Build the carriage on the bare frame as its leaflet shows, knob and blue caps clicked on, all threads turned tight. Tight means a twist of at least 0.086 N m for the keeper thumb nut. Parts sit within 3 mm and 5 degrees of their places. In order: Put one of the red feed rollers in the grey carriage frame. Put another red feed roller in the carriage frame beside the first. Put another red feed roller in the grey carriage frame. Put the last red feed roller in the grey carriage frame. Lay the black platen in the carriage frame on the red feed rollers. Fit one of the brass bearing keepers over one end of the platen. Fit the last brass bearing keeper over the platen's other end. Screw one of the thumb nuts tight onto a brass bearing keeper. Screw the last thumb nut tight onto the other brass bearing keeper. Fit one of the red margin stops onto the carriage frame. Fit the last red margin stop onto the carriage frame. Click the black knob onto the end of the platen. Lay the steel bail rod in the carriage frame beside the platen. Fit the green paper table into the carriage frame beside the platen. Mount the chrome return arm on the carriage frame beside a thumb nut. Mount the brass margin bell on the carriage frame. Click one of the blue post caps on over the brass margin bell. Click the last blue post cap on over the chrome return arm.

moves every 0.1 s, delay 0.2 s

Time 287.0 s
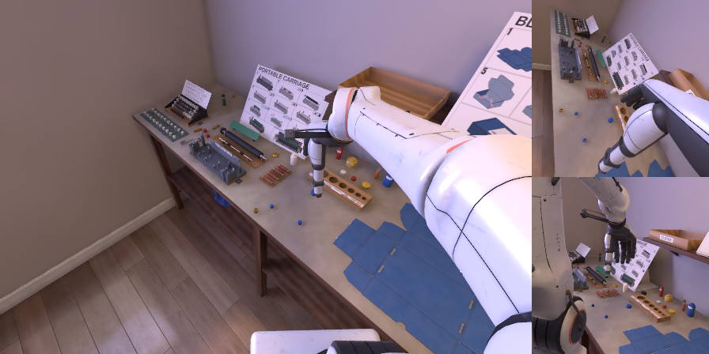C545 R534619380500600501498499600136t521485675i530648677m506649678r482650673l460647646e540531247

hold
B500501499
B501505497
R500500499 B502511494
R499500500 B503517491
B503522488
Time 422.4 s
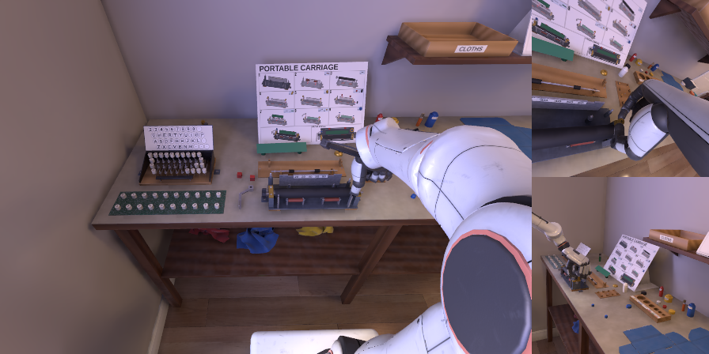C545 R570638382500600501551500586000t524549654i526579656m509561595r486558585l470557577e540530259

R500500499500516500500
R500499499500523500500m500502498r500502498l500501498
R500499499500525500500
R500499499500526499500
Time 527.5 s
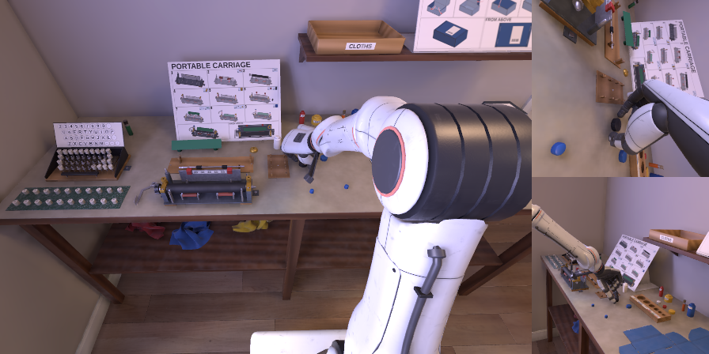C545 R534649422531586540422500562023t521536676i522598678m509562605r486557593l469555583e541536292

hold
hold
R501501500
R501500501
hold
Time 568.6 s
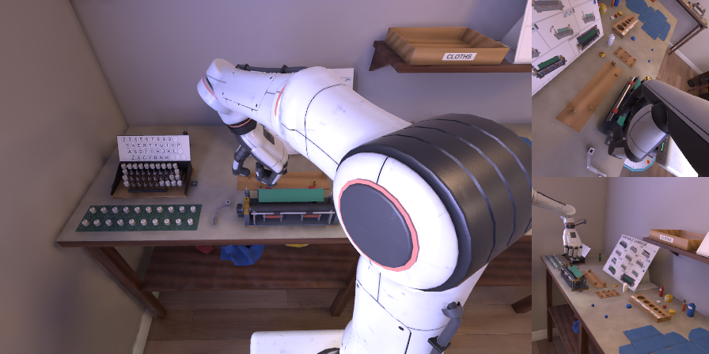C545 R492625376471596503596529501017t524539655i524592656m509562605r486557593l469555585e530533279

R484501499498526496500
R484501499497526496500t501506499i500497499m500500499r500500499l500501499
R484501499496526497500t501503500i500501500m500500501r500499500l500501500
R484501500496526497500i500499499m499500500r500500499
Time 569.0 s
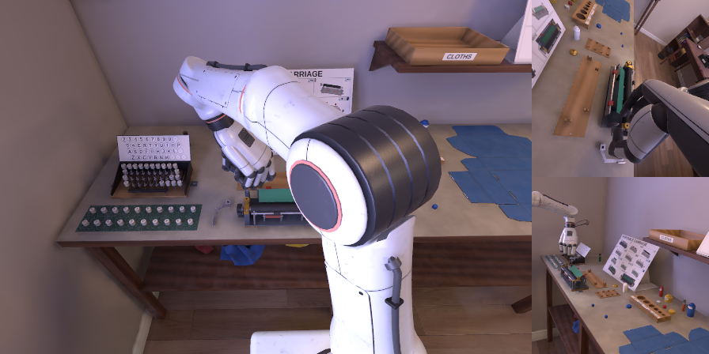C545 R486625376481598511590521462017t524539655i525591656m509562605r486557594l470555584e522537290

R485501500496526497500i500502501m500500501r500500501l500500501
R485501500496526498500t500501500
R485502501496526498500
R485503501495526499500
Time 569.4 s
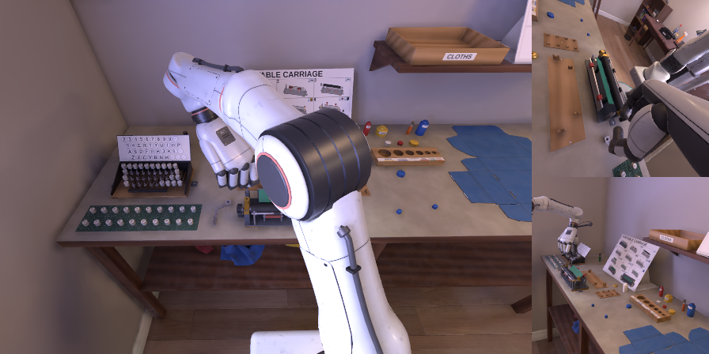C545 R479626376492599511569514429014t525541655i525591656m509562605r486557594l470556584e514544301

R485505501495526500500
R486509501495526500500
R486515501495524500500
R490520501496518501500
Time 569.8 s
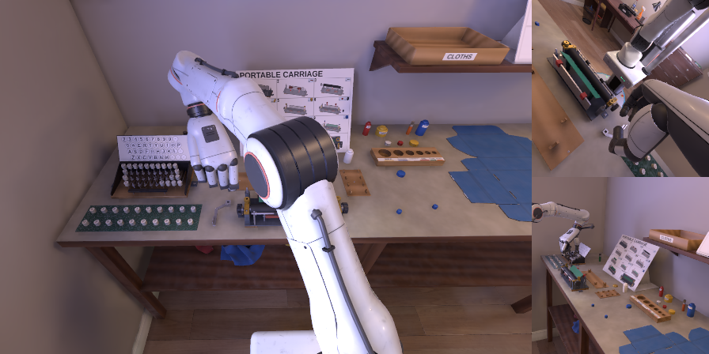C545 R472628376499600506535506407013t525542654i525591657m509562605r486557594l469556585e509553312

R495522500498511502500
R499522500
R501522500
R501523500
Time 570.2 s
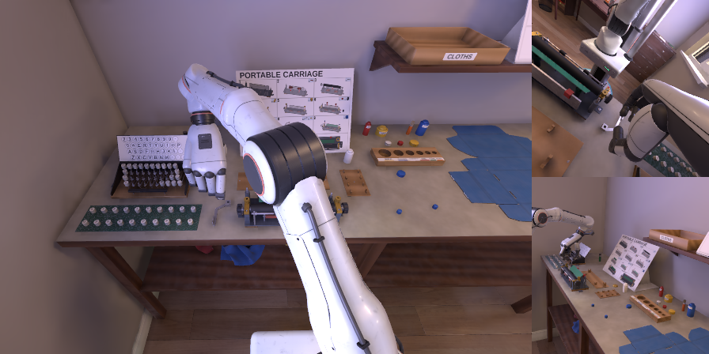C545 R468637376501600501512501401013t525542654i525591657m509562605r486557594l469556585e508559318

R501521500
R501512499
hold
hold
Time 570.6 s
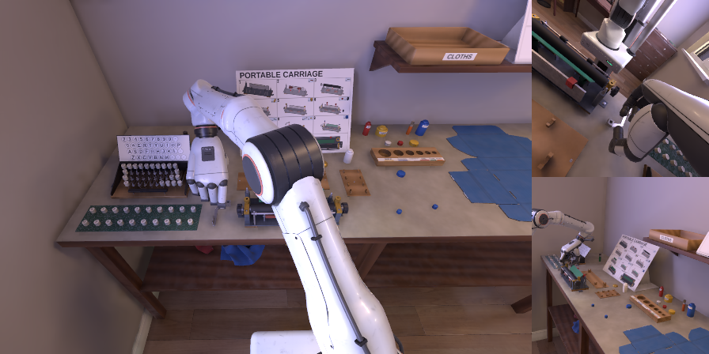C545 R468647376500600501512501401013t525542654i525591657m509562605r486557594l469556585e508561319

hold
hold
R501499500500501500500
R504505499500502500500
R509515497500504501500
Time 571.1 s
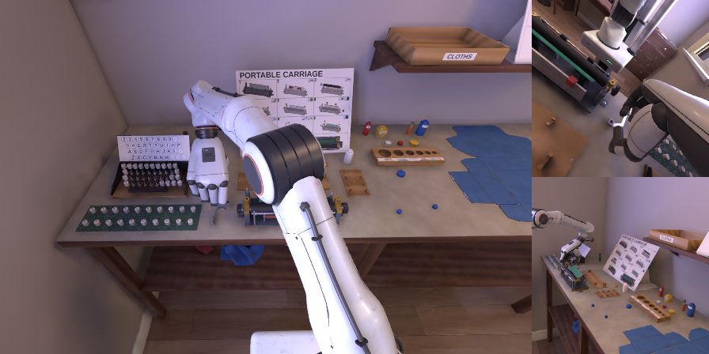C545 R468647376499600501512501401013t525542654i525591657m509562605r486557594l469556585e508561319

R509519496501504501500
R505515497
R502508498
R501503500500500500500
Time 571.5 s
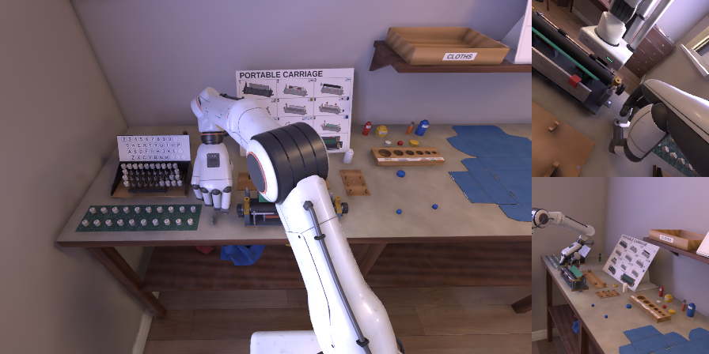C545 R470652375499600502507502400013t525542654i525591657m509562605r486557594l469556585e509560319

hold
R501499499
hold
Rt500505500i500495500
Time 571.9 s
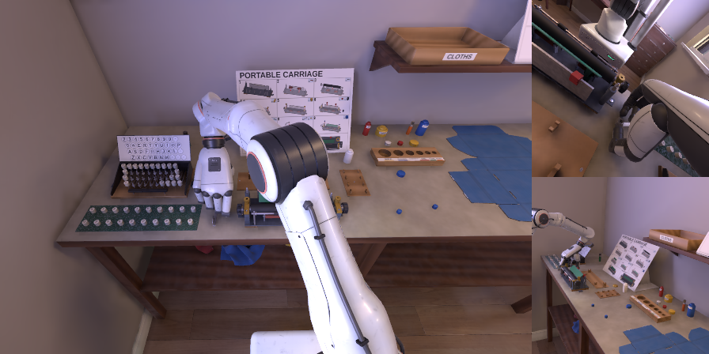C545 R471655375499600502507502400013t525542654i525591657m509562605r486557594l469556585e509560320

hold
Ri501495500
Rt500502500i501495500
Rt500502500i501495500
Rt500502500i500495500
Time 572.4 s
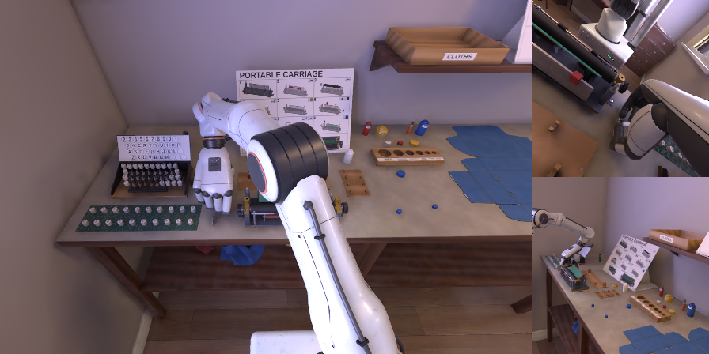C545 R471655375499600502507502400006t525547655i525586657m509562605r486557594l469556585e509560319

Rt500503500i500498500
Rt500502499i500497498m500500499r500500499l501500499
Rt500506497i501493496m500500496r500500496l501500496
Rt501509495i502490494m500499495
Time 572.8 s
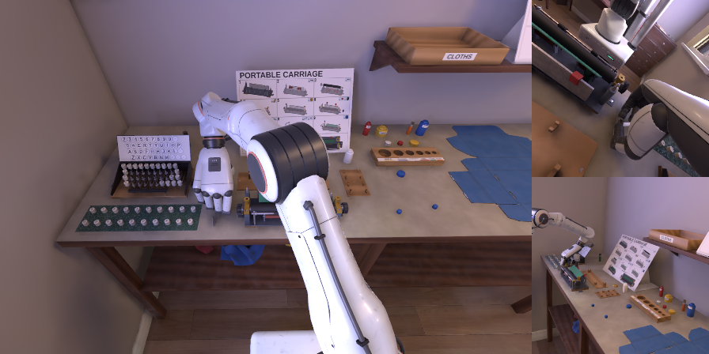C545 R471655375499600502507502400003t525548655i526583657m509562605r486557594l469556585e509560319

Rm500500495r500500496l501501496
Rt501510496i502490496m500500495r500500496l501501496
Rm500500496r500500496
Rm500500496r500501496l500501497
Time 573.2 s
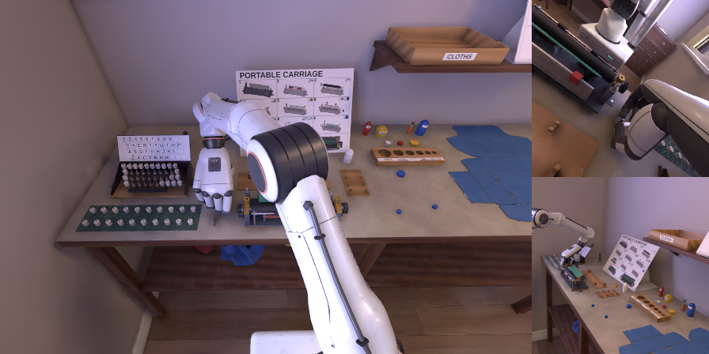C545 R471655375499600502507502400001t525549654i526581656m509562598r486557588l470557579e509560319

Rm500500496r500501496l500501497
R501498499m500500496r500501496l500501497
R501496499m500500496r500501496l500501497
R501488499
